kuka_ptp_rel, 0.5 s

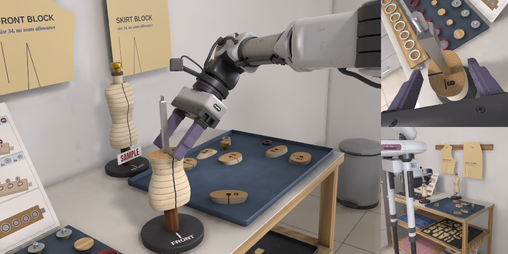R joints -99 99 95 121 128 91 -103, 592 417 955, 13 69 -71, 98 -19 0, 69. Torso joints 628. Base. Camera 25 830 1213, 74 -61 -30, -65 -76 -5

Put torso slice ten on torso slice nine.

PTP_REL {A1 3.58, A2 0.48, A3 -1.71, A4 9.23, A5 -0.50, A6 2.44, A7 -2.20}
GRIP(72.8)
